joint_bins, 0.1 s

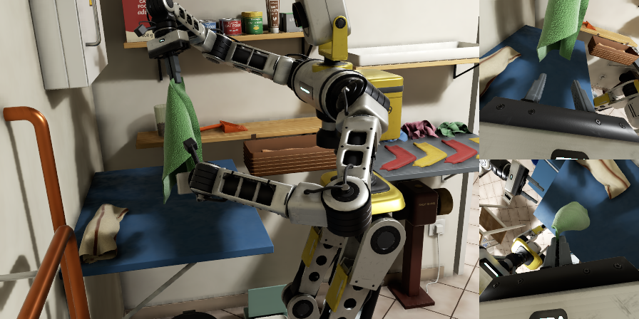R joints 108 34 -73 80 120 -106 6, 442 -121 389, -10 34 -93, 78 -56 -29, 3. L joints 41 56 -49 107 123 -53 -65, 418 94 164, 4 -93 -37, -100 -4 0, 50. Torso joints 441. Base. Camera 483 1213 588, -14 -94 -31, -98 17 -5

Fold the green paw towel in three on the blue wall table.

127 129 127 130 128 130 128 10 128 128 128 128 128 128 128 116 127 128 128 128
